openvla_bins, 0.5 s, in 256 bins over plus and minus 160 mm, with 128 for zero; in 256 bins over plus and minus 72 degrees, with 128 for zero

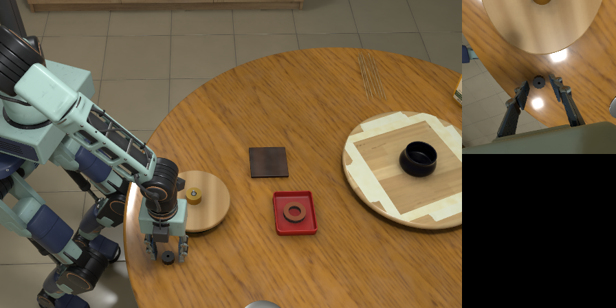R -147 229 1349, -3 64 77, 100 7 -2, 53. Base. Camera 1224, 2 -63 -77

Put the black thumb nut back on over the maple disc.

128 130 131 128 128 128 25 128 128 128
